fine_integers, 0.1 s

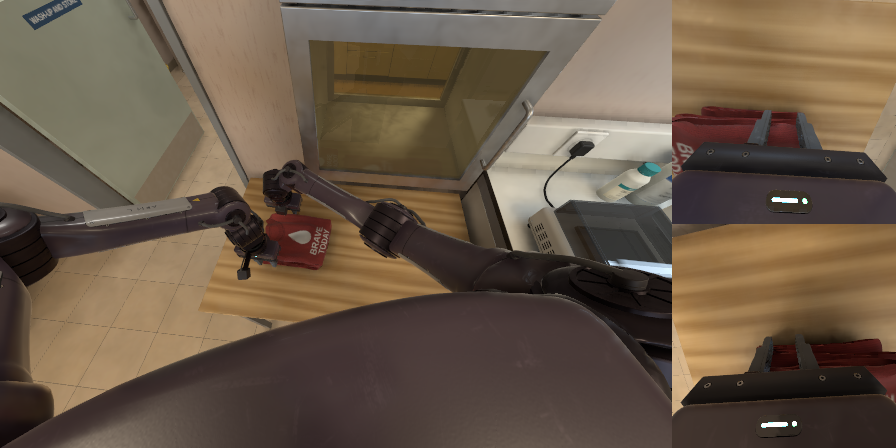R 614 29 64, 24 -5 -97, -40 -92 -6, 32. L 429 124 74, 0 0 -100, 40 92 0, 35. Base. Camera 123 -16 741, 50 -13 -86, -26 -97 0
61377,2872,6385,-30439,6456,-3936,3215,42918,12435,7377,6384,30731,-35,3537,0,0,0

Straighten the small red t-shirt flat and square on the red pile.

60968,3040,6469,-30452,6448,-3917,3209,42923,12444,7377,6383,30729,-33,3537,-7,-5,0
